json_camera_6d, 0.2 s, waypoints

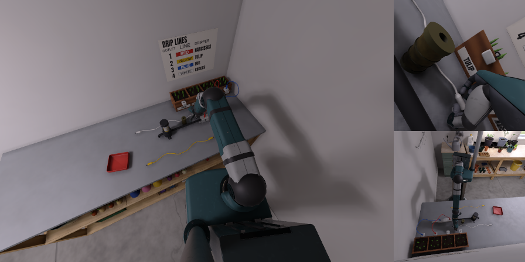R -21 -138 1124, 22 36 91, -58 -70 42, 15, tips 17 26 106, 17 67 107, 6 44 74. Base. Camera 1742, 0 -52 -85
{"arm": {"position": [-0.021, -0.138, 1.124], "rotation": [-0.784, 0.618, -0.060, -0.582, -0.697, 0.419], "gripper": 0.015, "thumb": [0.017, 0.026, 0.106], "index": [0.017, 0.067, 0.107], "middle": [0.006, 0.044, 0.074]}, "base": [0.000, 0.000, 0.000]}

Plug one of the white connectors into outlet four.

{"arm": {"position": [-0.020, -0.136, 1.125], "rotation": [-0.784, 0.618, -0.060, -0.582, -0.697, 0.420], "gripper": 0.008, "thumb": [0.017, 0.031, 0.106], "index": [0.017, 0.063, 0.108], "middle": [0.006, 0.044, 0.073]}, "base": [0.000, 0.000, 0.000]}
